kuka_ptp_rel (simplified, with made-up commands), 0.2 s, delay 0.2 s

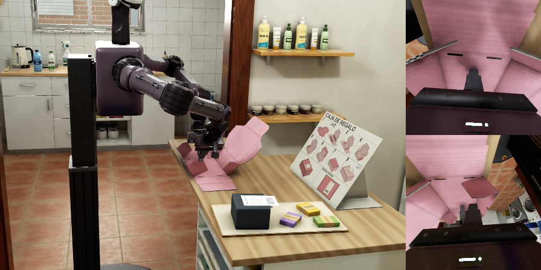R joints 78 71 -101 118 -48 19 42, 364 -143 972, -10 64 -76, -99 -10 5, 0. L joints 80 32 -108 104 -54 -8 68, 405 35 892, 0 -27 -96, 100 0 0, 0. Torso joints 816. Base. Camera -73 -1846 1583, 24 93 -29, 97 -24 4

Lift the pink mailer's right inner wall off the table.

R: PTP_REL {A1 0.20, A2 -0.35, A3 0.06, A4 -0.03, A5 -0.42, A6 -0.37, A7 0.32}
R: GRIP(0.4)
